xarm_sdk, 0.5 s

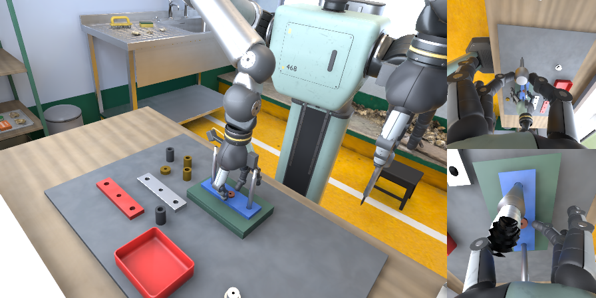R 527 18 64, 0 0 -100, -99 11 0, 30, tips 0 -22 145, 23 82 144, 0 26 147, -23 79 144. L 514 290 295, 0 -1 -100, 99 -10 1, 20, tips 0 20 144, 23 -78 145, 0 -18 146, -23 -78 145. Base. Camera 997 300 532, -70 -47 -54, -60 80 8
right.set_servo_cartesian([526.8, 18.1, 63.6, 179.8, 0.0, -96.1])
right.set_gripper_position(202)
right.move_thumb(0.0, -21.8, 145.0)
right.move_index(23.0, 82.0, 143.8)
right.move_middle(0.0, 25.9, 147.0)
right.move_ring(-23.0, 79.5, 144.5)
left.set_servo_cartesian([513.9, 290.1, 295.2, 179.7, 0.5, 84.2])
left.set_gripper_position(136)
left.move_thumb(0.0, 20.3, 144.4)
left.move_index(23.0, -77.9, 144.8)
left.move_middle(0.0, -17.6, 146.4)
left.move_ring(-23.0, -78.0, 144.7)
base.move(0.0, 0.0, 0.0)

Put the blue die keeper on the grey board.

right.set_servo_cartesian([527.1, 18.4, 89.2, 179.9, 0.0, -96.1])
right.set_gripper_position(104)
right.move_thumb(0.0, 10.1, 128.1)
right.move_index(23.0, 81.3, 144.2)
right.move_middle(0.0, -23.1, 118.0)
right.move_ring(-23.0, 77.5, 145.5)
left.set_servo_cartesian([514.1, 290.0, 295.7, 179.7, 0.4, 84.2])
left.set_gripper_position(36)
left.move_thumb(0.0, 7.6, 139.6)
left.move_index(23.0, -78.8, 144.6)
left.move_middle(0.0, 1.2, 138.7)
left.move_ring(-23.0, -78.8, 144.6)
